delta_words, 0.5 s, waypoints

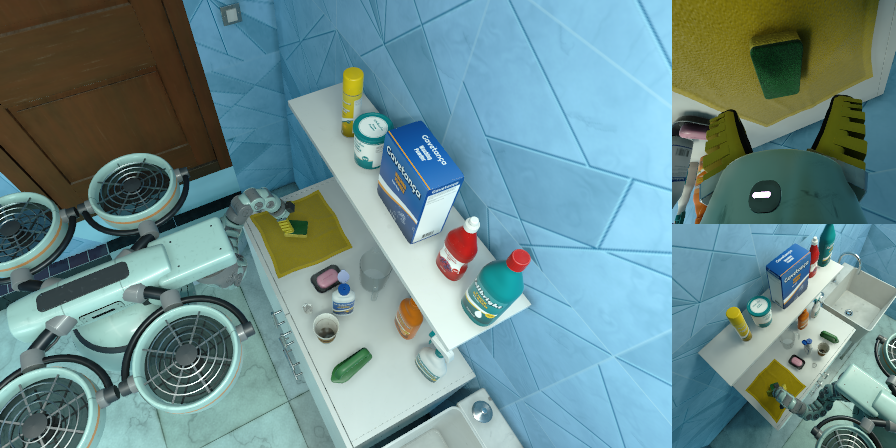R -163 1395 897, 40 91 13, -3 -13 99, 78. Camera 2356, 1 85 53, 100 -1 0

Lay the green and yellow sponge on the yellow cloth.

done
